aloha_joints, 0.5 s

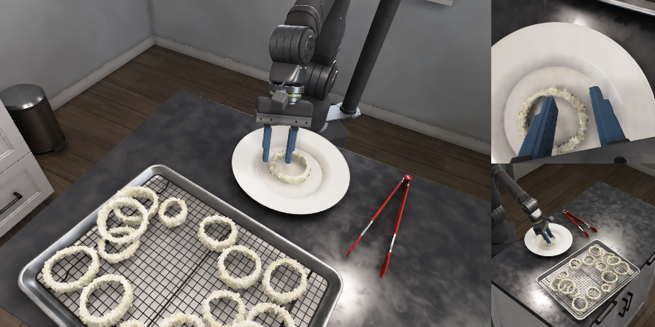R joints -44 -1 114 16 42 145, 287 318 67, 18 43 -88, 94 -35 2, 38. Camera 544 736 559, -28 -62 -73, -94 33 8
[-0.776, -0.020, 1.996, 0.277, 0.733, 2.530, 0.34]

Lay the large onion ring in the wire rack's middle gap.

[-0.744, -0.029, 2.026, 0.329, 0.715, 2.485, 0.31]
